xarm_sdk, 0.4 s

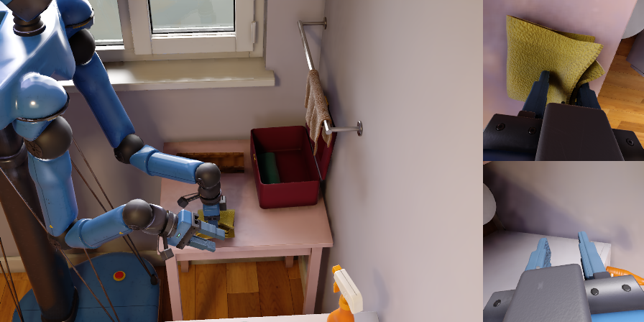R 478 -315 251, 87 1 -50, 50 0 87, 42. L 471 -57 36, 5 5 -100, 0 -100 -5, 41. Base. Camera 495 -1392 1468, 4 75 -66, 100 -5 0
right.set_servo_cartesian([477.5, -314.8, 250.8, 120.0, -0.3, 90.5])
right.set_gripper_position(384)
left.set_servo_cartesian([470.5, -57.1, 36.3, -177.3, -2.7, -0.2])
left.set_gripper_position(367)
base.move(0.0, 0.0, 0.0)

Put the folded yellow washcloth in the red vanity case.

right.set_servo_cartesian([477.5, -314.9, 250.8, 120.0, -0.3, 90.5])
left.set_servo_cartesian([470.8, -76.9, 36.7, -179.5, -3.0, -0.1])
left.set_gripper_position(382)
base.move(-0.1, 0.0, 0.0)
